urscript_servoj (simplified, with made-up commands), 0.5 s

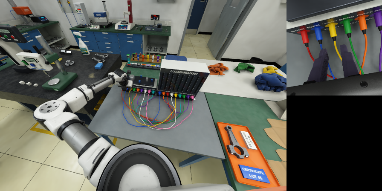R joints -60 92 98 98 -79 -59 -26, 843 76 111, 40 -10 -91, -27 -96 -1, 24. Torso joints 681. Base. Camera 249 -6 671, 67 -5 -74, -8 -100 0
servoj([-1.0404, 1.6008, 1.7156, 1.7151, -1.3820, -1.0375, -0.4624])
rq_move(200)
set_torso([0.681])
set_base([0.000, 0.000, 0.0000])

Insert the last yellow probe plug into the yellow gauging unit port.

servoj([-1.2979, 1.7057, 1.6211, 2.0240, -1.4580, -1.0847, -0.5062])
rq_move(70)
set_torso([0.679])
